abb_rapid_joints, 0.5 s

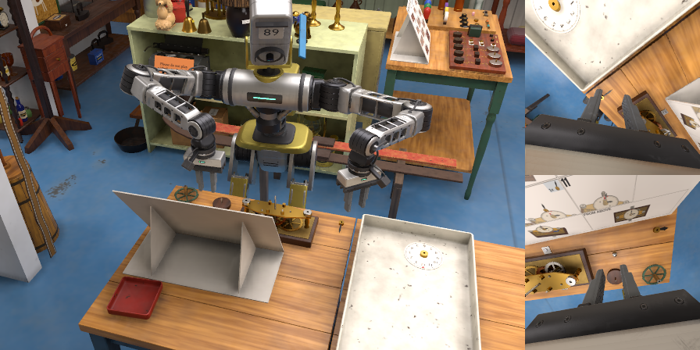R joints 117 30 -112 98 -67 80 64, 440 -110 143, 0 0 -100, -3 -100 0, 28. L joints 102 62 -91 97 97 -98 -110, 448 323 148, 0 0 -100, 55 -83 0, 36. Torso joints 305. Base. Camera 1556 278 1049, -79 -16 -59, -19 98 0
T_ROB_R: MoveAbsJ [117.4,29.8,-111.8,98.5,-67.3,79.7,63.6], vmax, fine, tool0;
T_ROB_R: g_MoveTo 27.8;
T_ROB_L: MoveAbsJ [102.0,61.6,-91.2,97.0,97.0,-98.4,-110.5], vmax, fine, tool0;
T_ROB_L: g_MoveTo 36.3;
Set_torso [304.7];
Set_base [0.0,0.0,0.0];

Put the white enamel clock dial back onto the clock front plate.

T_ROB_R: MoveAbsJ [110.3,44.5,-110.8,98.4,-76.5,81.9,-4.3], vmax, fine, tool0;
T_ROB_L: MoveAbsJ [99.3,68.0,-91.8,81.8,92.5,-97.2,-108.0], vmax, fine, tool0;
